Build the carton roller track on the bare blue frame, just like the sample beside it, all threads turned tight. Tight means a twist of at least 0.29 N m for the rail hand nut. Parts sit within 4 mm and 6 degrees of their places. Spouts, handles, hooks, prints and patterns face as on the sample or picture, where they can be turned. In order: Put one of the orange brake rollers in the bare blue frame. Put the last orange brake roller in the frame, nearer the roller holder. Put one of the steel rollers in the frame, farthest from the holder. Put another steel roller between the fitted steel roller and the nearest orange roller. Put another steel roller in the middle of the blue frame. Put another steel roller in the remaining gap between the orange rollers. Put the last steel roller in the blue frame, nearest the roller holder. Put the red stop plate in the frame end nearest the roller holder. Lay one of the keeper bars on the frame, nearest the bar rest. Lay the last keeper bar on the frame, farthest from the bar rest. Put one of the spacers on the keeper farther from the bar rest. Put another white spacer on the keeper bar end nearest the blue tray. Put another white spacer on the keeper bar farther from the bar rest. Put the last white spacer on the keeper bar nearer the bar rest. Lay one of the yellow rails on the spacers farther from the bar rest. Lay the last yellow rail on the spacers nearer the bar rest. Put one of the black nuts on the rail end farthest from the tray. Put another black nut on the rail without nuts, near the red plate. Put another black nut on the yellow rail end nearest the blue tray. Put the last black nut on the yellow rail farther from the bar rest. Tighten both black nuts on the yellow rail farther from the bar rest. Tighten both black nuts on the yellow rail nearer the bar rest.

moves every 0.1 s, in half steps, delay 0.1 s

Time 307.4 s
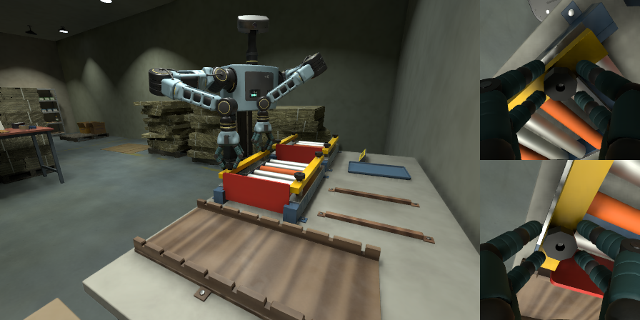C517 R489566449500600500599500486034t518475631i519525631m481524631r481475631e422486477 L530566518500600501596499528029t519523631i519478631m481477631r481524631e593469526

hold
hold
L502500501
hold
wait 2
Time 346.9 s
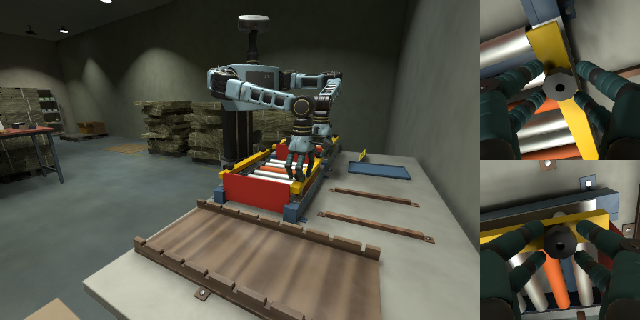C517 R549565414500600501449500414031t519477631i519524631m481523631r481476631e486492455 L589566482500600500579500438031t518523631i519476631m481477631r481524631e624486547

R499498502500364500500 L499498502500364500500e496498495
R499498502500364500500 L499498502500364500500
R499498502500364500500 L501498503499364502500
R498498503500364500500 L501498503499364502500
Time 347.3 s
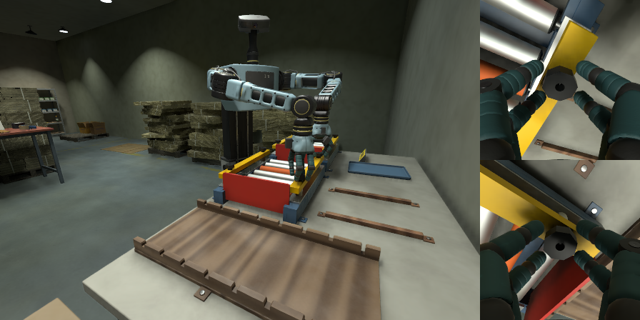C517 R549565414499600500524500403031t519477631i519524631m481523631r481476631e487492455 L589566482501600500599499512031t518523631i519476631m481477631r481524631e623486547

R500498504500368500500t500506500i500494500m500493500r500506500 L500500504499370502500t500494500i500506500m500507500r500494500
R498498503500396500500t500503499i500497499m500497499r500502499 L500500504500398500500t500497499i500503499m500503499r500498499
R498498503500430500500t500506498i500490497m500490497r500510498 L500500504500432500500t500493498i500510497m500510497r500490497
Rt500505500i500495500m500494500r500504500 L499498502500464500500t500495500i500505500m500505500r500495500
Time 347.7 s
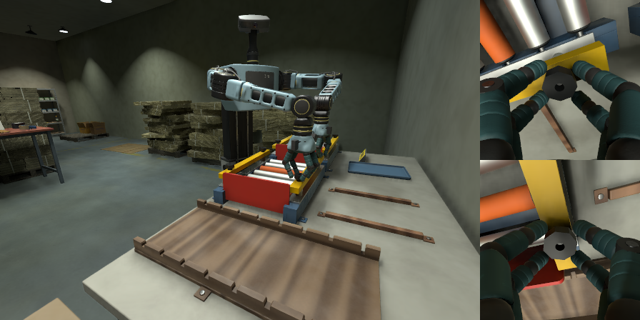C517 R549565414499600500577500437022t519481630i519519630m481518631r481481630e486492455 L589566482501600500574500568022t518519630i519481630m481482630r481519630e624487547

R500500504500486500500t500503501m500496501 Lt500497501r500497501
Rt500502501i500503501m500497501r500497501 Lt500502501i500499501m500499501r500502501
R500500504t500502500i500499500m500498500r500499500 Lt500496498i500508497m500508497r500493497
Rt500505498i500491497m500491496r500509497 Lt500490495i500516493m500516493r500484493
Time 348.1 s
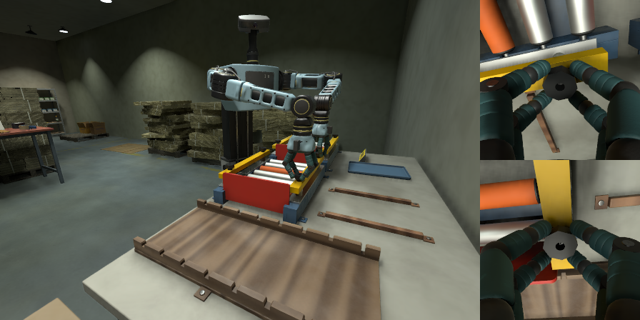C517 R549565414499600500581500442017t519485631i519518631m481515631r481482631e486492455 L589566482501600500569500573017t518517631i519483631m481484631r481517631e623487547

Rt500511495i500481493m500482492r500519493 L501500503t500487494i500520490m500520490r500480490
R498498503500524500500t500514494i500477490m500477489r500523490 L501498503500524500500t500494497i500512495m500511495r500488495
R498498503500564500500m500479490 L500498504500566500500t500495498m500509496
R498498503500604500500t500509497i500483493m500483493r500517493 L500498504500604500500t500494498i500512495m500510496r500488496
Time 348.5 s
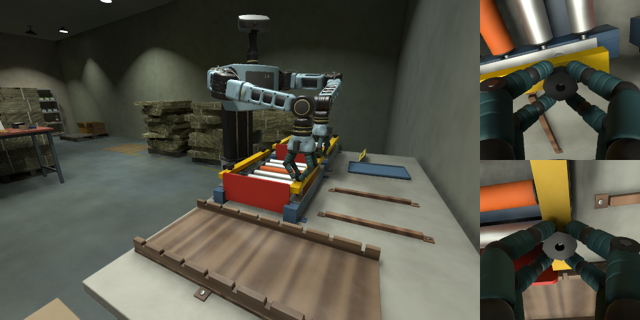C517 R549565414499600500573501432009t519489629i519514630m481512630r481486630e486492455 L589566482500600500577500563012t519514629i519486630m481489629r481514629e623487547

R500496504500626500500t499507497i500486494m500486494r500515494 L500498504500626500500t500495498i500511495m500509496r500489496e498494496
R500496504500634500500t499508497i500483493m500484493r500517493 L500498504501634498500t499493498i500514494m500511495r500487495
R500498504500636500500t499510496i500481491m500481491r500519492 L500498504499636497500t499492497i500516493m500513494r500485494
R500498504497636501500t499511495i500480491m500480490r500520491 L501498503499636497500t499491497i500518492m500515493r500483493
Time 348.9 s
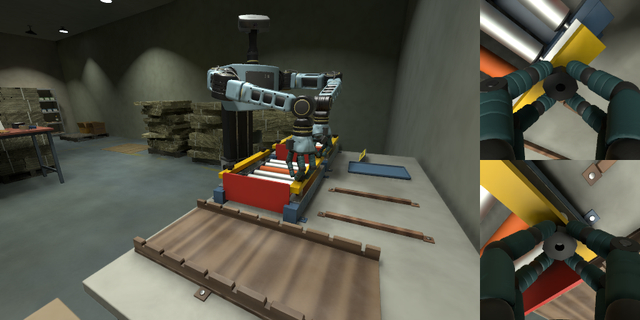C517 R549565414500600501508501400009t519488630i519514630m481512630r481485630e487493455 L589566482501600500600499495012t519513629i519485630m481489629r481513629e623486546

R500498504499636502500 L502498504500636500500
R500498504500636500500 L501498503500636500500t500489496i500520491m500517492r500482492
R500498504500636500500 L501498503500636500500
R500496504498638499500 L501498503498636499500
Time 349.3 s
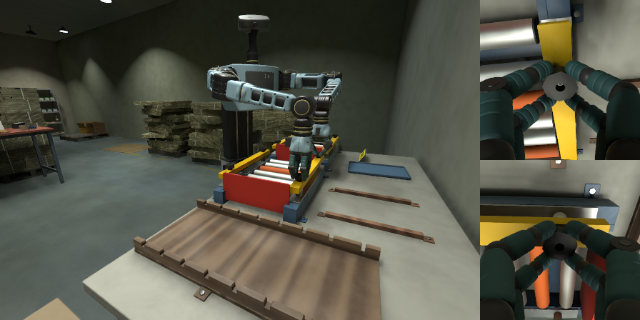C517 R549566414500600501435501424008t519489629i519513630m481512630r481486630e487493455 L589566482500600500567500426010t520512629i519486630m481490629r481512629e623486547

R500496504499638502500e506494501 L502498504499636497500
R500498504499638502500 L502498504499636497500
R500498504499636502500 L501498503501636498500
R500498504499636502500 L501498503500636500500e498494496
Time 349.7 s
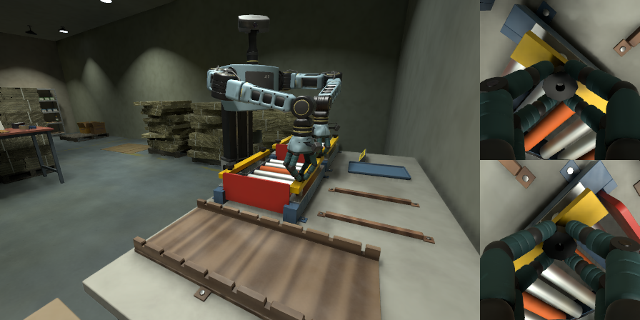C517 R549566414500600501400500492008t519489629i519513630m481512630r481486630e487492455 L589566482501600500495500400009t520512629i519486629m481490629r481511629e623486547

R500498504500636500500 L502498501500636500500
R500498504500636500500 L502498501500636500500
R500498504500636500500 L502498501500636500500
R500498504499636502500 L502498501500636500500
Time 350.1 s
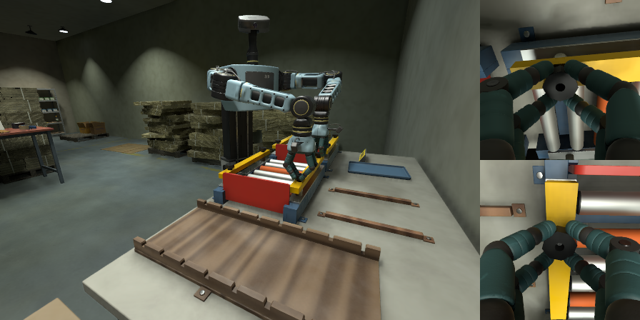C517 R549566414500600501418500557008t519489629i519513630m481511630r481486630e486492455 L589566482500600500433500426009t520512629i519486629m481490629r481511629e623486546

R500498504499638502500 L501498503498636499500
R501498503499638502500 L499498502498636499500
R501498503500638500500 L499498502500638500500
R501498503500636500500 L499498502500638500500
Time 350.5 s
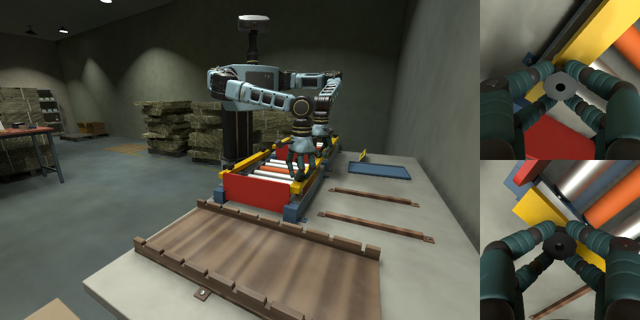C517 R549566414500600500493500600008t519489629i519513630m481511630r481486630e486493455 L589566482500600500400500505009t520512629i519486630m481490629r481511629e623486547

R500498504500636500500 L499498502500636500500
R500498504499636502500 L499498502500636500500e496494495
R498498503499636502500 L499498502501636498500
R498498503500636500500 L499498502501636498500
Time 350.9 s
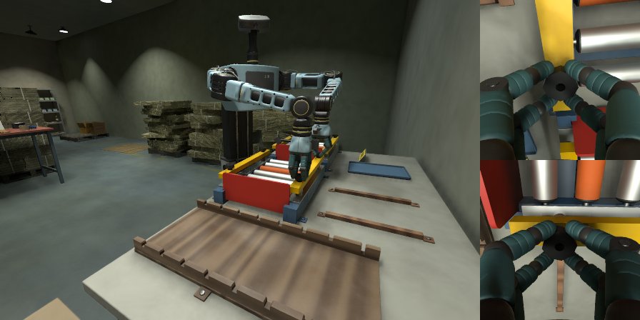C517 R549566414500600500557500582008t519489629i519513630m481511630r481486630e486493455 L589566482500600500426500567009t520512629i519486629m481490629r481511629e623486547

R498498503500638500500 L498498503500636500500
R498496503500638500500 L498498503500636500500
R498496503500638500500 L498498503500636500500
R498496503500618500500t500509496i500482492m500483492r500518492 L498498503498618499500t499492497i500518493m500514494r500485494
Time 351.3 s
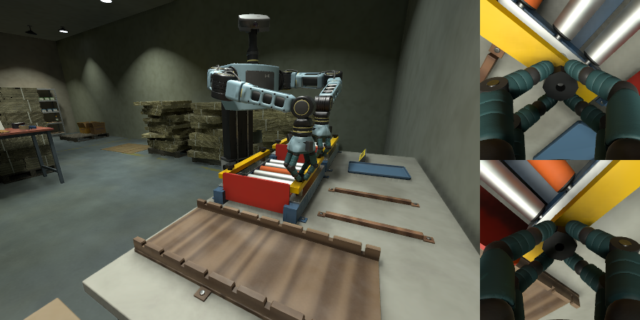C517 R549566414500600500600500507008t519489629i519513630m481511630r481486630e486493455 L589566482500600500504500600009t520512629i519486629m481490629r481511629e623485546

R498496503500586500500t500501499i500493497m500494497r500508497 L498498503498586499500t499499499i500507497m500503498r500495498
R498498503500550500500t499491501i500505500m500507500r500496500 L500498504500552500500t499508502i500495501m500491502r500507502
R498498503500524500500t499489502i500510501m500511501r500492501 L500498504t499511502i500491501m500487502r500511502
Rt499489502i500510501m500512501r500491501 Lt499511502i500491501m500486502r500512502
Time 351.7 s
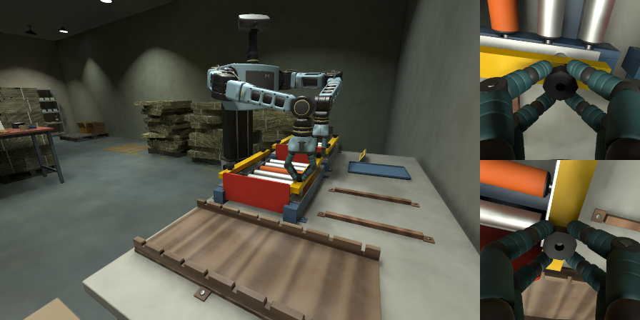C517 R549566414500600500595500469019t519482630i519517631m481517630r481482630e486493455 L589566482500600500543500590020t519518630i519482630m481484630r481516630e623485546

R500498504i500508501 Lt499508501i500492501m500488501r500512501
Rt500498500i500503500m500503500r500497500 Lt499502500i500497500m500495500r500505500
Lm500500501r500501500
R498498503500492500500 L501498503498494499500m500502500r500498500
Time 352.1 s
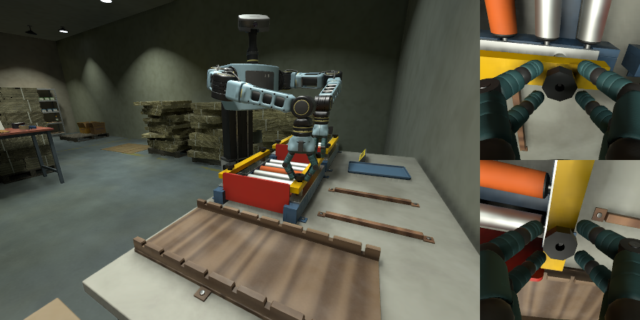C517 R549566414500600500595500467032t518476631i519524631m481524631r481476631e486493455 L589566482500600500543500590032t518524631i519476631m481475631r481525631e623485546

R498498503500456500500 L499498502498458499500t500499500
R498498503500414500500 L499498502500416500500
R498498503500382500500 L498498503500384500500
R498498503500368500500 L501500503500370500500e498500496
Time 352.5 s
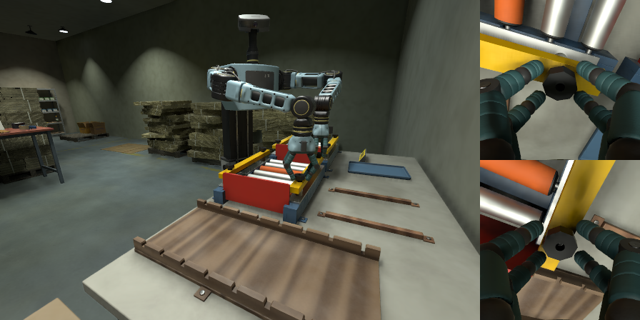C517 R549566414500600500600500505031t518476631i519524631m481524631r481476631e486493455 L589566482500600500508500600031t518524631i519476631m481476631r481523631e623485546

R501498503500364500500e506496501 L501500503500366500500
R501498503500362500500 L501498503499366502500
R501496503501362498500 L498498503499366502500
R498498503500362500500 L501498503499366502500
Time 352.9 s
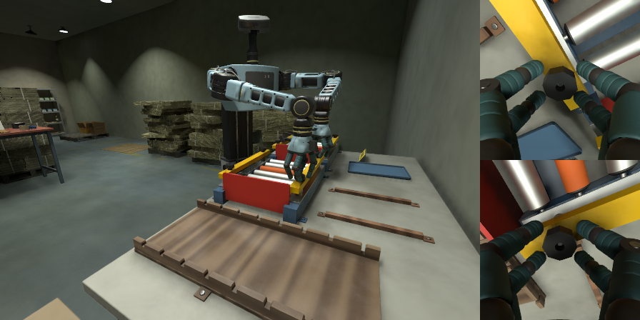C517 R549566414500600500567500575031t518476631i519524631m481524631r481476631e486492455 L589566482500600500436500577031t518523631i519476631m481476631r481523631e623485546

R500498504500362500500 L500500504500366500500
R500498504500362500500 L501498503500366500500
R501498503501362498500 L499500502500366500500
R499498502501362498500 L499498502499364502500e498498496
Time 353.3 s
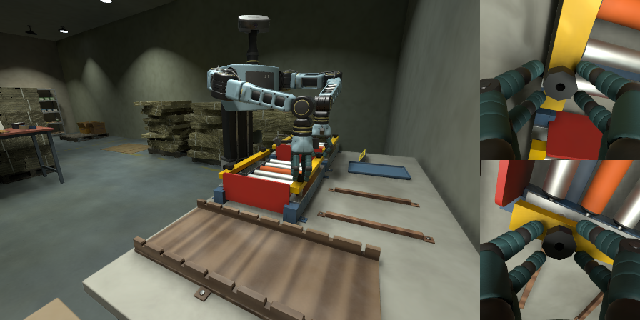C517 R549566414500600501493499600031t518476631i519524631m481524631r481476631e487492455 L589566482500600500401500510031t518523631i519476631m481476631r481523631e623486546

R498498503498362499500 L498500503499364502500
R498498503498362499500 L500498504500366500500
R498498503498362499500 L500498504500366500500
R498498503500362500500 L501498503500366500500
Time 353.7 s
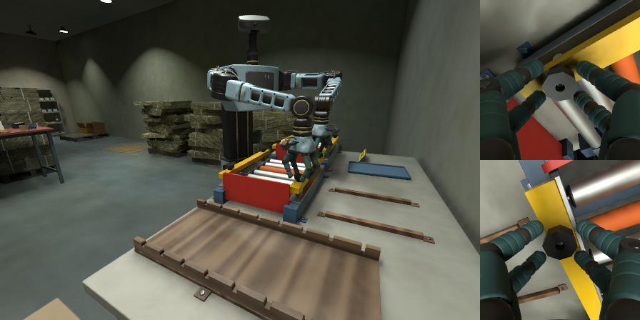C517 R549566414500600500431500572031t518476631i519524631m481524631r481476631e486493455 L589566482500600500416500445031t518523631i519476631m481476631r481523631e623485547

R500498504500362500500 L499500502500366500500
R500498504500362500500 L499500502500366500500
R501498503500362500500 L499500502500366500500
R499498502500362500500 L501498503499366502500e498498496
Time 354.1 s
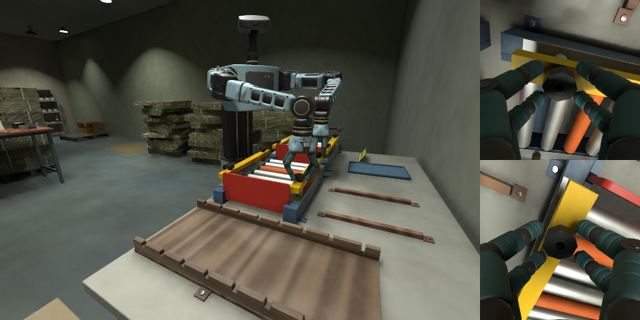C517 R549566414500600501400500501031t518476631i519524631m481524631r481476631e486493455 L589566482500600500478500402031t518523631i519476631m481476631r481523631e623486547

R498498503501362498500 L500498504499364502500
R498498503501362498500 L500498504500364500500
R500498504501362498500 L498500503500366500500
R501498503498362499500 L499500502500366500500
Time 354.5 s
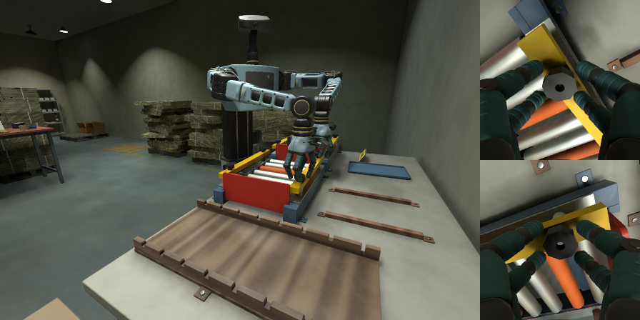C517 R549566414500600501429500429031t518476631i519524631m481524631r481476631e486493455 L589566482500600500553500415031t518523631i519476631m481476631r481523631e623486547

R499498502498362499500 L499500502500366500500
R498498503500362500500 L501498503499366502500
R498498503500362500500 L501498503499366502500
R500498504500368500500t500505500i500495500m500495500r500505500 L501498503499370502500t500495500i500504500m500505500r500495500
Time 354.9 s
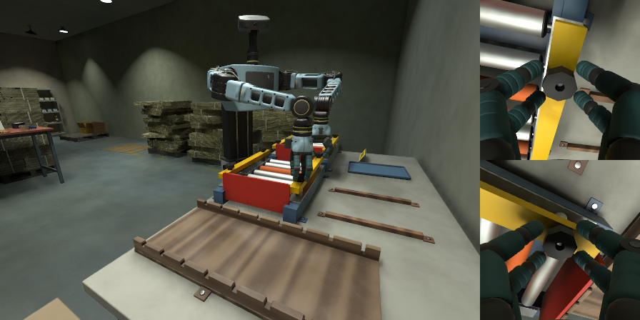C517 R549566414500600500511500401031t518476631i519524631m481524631r481476631e486493455 L589566482500600500599500486031t518523631i519476631m481476631r481523631e624486547

R500498504500396500500 L501498503500398500500
R500498504500430500500t500505500i500495500 L499498502500432500500t500495500i500504500m500505500r500495500
R498498503500464500500t500505500i500495500m500496500r500504500 L498498503500464500500t500495500i500504500m500505500r500495500
Rt500505500i500495500m500496500r500504500 Lt500495500i500504500m500505500r500495500
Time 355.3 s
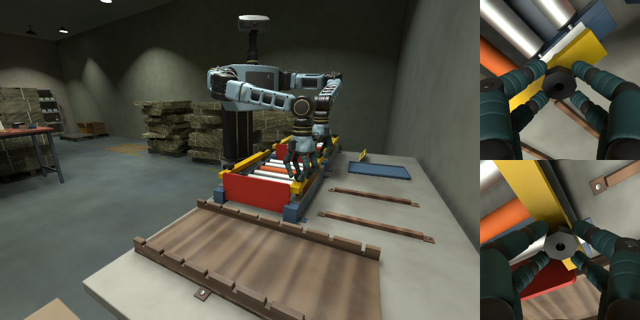C517 R549566414500600500556500417020t518482631i519518631m481519631r481481631e486493455 L589566482501600500594500533021t518518631i519481631m481482631r481518631e623487547

Rt500505500i500495500m500496500r500504500 L500500504t501500500i500504500m500505500r500495500
Rt500500499i500500499m500501500r500505500 Li500504500m500500499r500499500
Rt500506497i500490496m500491497r500509497 Lt500493497i500509497m500510496r500490496
R501498503500500500500t500518491i500473486m500473487r500526487 Lt500481492i500525488m500526487r500474486
R501498503t500528484i500460473m500460473r500538473 Lt500477489i500532482m500533481r500466480
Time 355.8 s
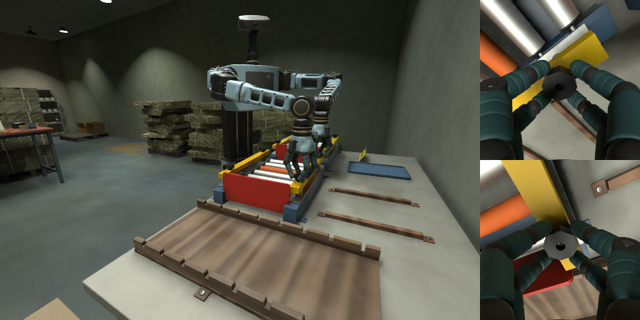C517 R549566414500600500558500418015t519485631i519517631m481517631r481484631e486493455 L589566482500600500594500535017t519516631i519483631m481484631r481515631e624487547

Rt500528483i500459470m500460471r500540470
Rt499521489i500467478m500468479r500533478 Lt499482491
Rt498515493i500473484m500474485r500527484 Lm500528483
Rt498515492i500472483m500474484
